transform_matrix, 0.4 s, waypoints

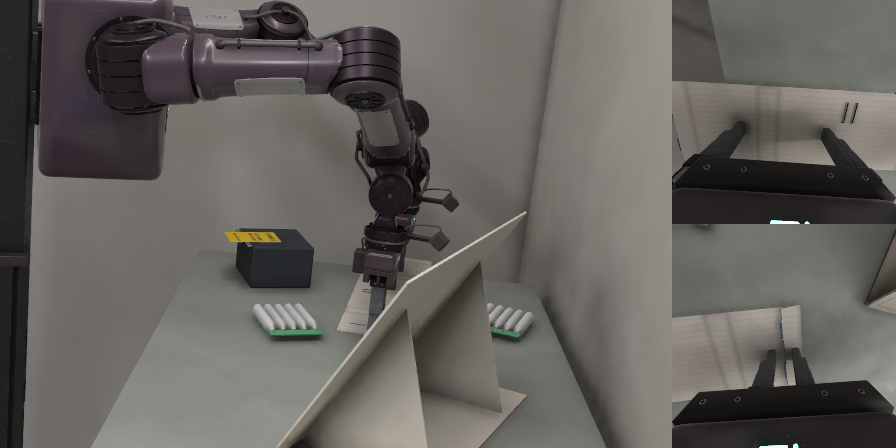R 477 -123 16, -3 -9 -100, -39 -91 9, 23. L 591 129 15, 1 0 -100, -42 -91 0, 109. Base. Camera -77 -1720 617, 27 93 -26, 96 -26 10
right matrix: 0.919 -0.394 -0.032 0.477 -0.395 -0.914 -0.088 -0.123 0.006 0.094 -0.996 0.016; gripper: 0.023
left matrix: 0.907 -0.422 0.011 0.591 -0.422 -0.907 -0.003 0.129 0.011 -0.001 -1.000 0.015; gripper: 0.109
base: 0.000 0.000 0.000

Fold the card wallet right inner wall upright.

right matrix: 0.919 -0.391 -0.039 0.474 -0.393 -0.915 -0.090 -0.130 -0.001 0.098 -0.995 0.036; gripper: 0.025
left matrix: 0.906 -0.422 0.002 0.588 -0.422 -0.906 0.004 0.128 0.000 -0.005 -1.000 0.001; gripper: 0.110
